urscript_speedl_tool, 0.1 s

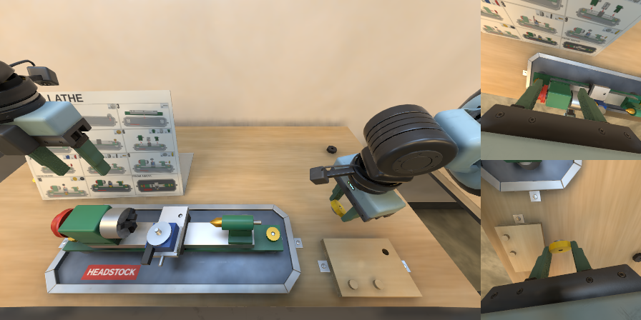R 230 341 178, 10 99 8, -18 -6 98, 38. L -297 229 199, 0 100 1, 100 0 1, 69. Base. Head 0 46. Camera 442, 0 72 69, 100 0 0

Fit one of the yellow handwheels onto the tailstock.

speedl(in_tool([0.190, -0.035, -0.080, 0.29, 1.08, 0.39]), a=5) # right
rq_move(190) # right
speedl(in_tool([0.000, 0.000, 0.000, 0.00, 0.00, 0.00]), a=5) # left
rq_move(96) # left
set_base([0.000, 0.000, 0.00])
set_head([0.00, 0.00])
